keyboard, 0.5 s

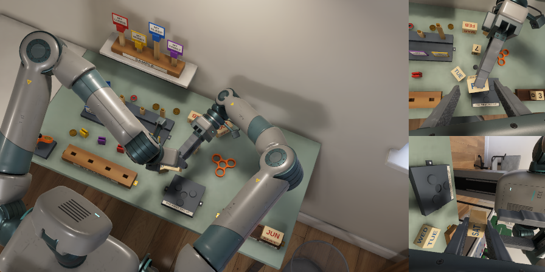R 31 1338 601, -63 38 -68, -26 -92 -28, 35. L 9 1298 584, 27 92 27, 95 -21 -25, 78. Base. Camera 2269, 8 88 46, 100 -9 0

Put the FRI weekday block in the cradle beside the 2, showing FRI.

R> d68 f14 s49 i23 e1 l3 x35 L> r1
